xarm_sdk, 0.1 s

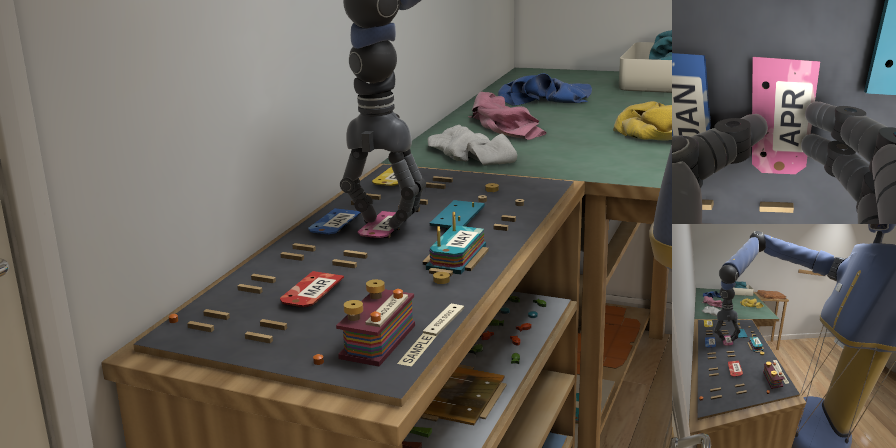R 735 -130 48, -2 0 -100, -98 -21 2, 30, tips 0 -26 177, 15 27 178, -15 27 179. Base. Camera -189 1099 617, 60 -72 -36, -78 -62 -6
arm.set_servo_cartesian([734.9, -129.5, 47.6, 178.8, 0.1, -77.7])
arm.set_gripper_position(168)
arm.move_thumb(0.0, -25.7, 176.6)
arm.move_index(15.2, 27.1, 177.8)
arm.move_middle(-15.2, 26.6, 178.7)
base.move(0.0, 0.0, 0.0)

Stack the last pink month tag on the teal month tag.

arm.set_servo_cartesian([718.6, -126.0, 72.0, 178.7, 0.0, -77.7])
arm.set_gripper_position(86)
arm.move_thumb(0.0, -15.2, 173.4)
arm.move_index(15.2, 19.9, 176.0)
arm.move_middle(-15.2, 16.2, 175.3)
base.move(0.0, 0.2, 0.0)
